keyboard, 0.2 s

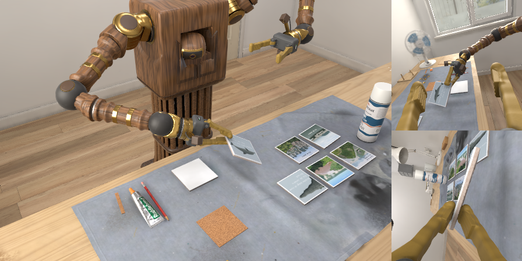R 93 610 816, 94 31 11, -31 95 -4, 6. L 229 428 1040, -76 7 -65, -65 -2 76, 100. Camera 731, 0 58 81, 100 0 0

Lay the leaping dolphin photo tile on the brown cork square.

R> a2 f1 s30 e5 j1 x6
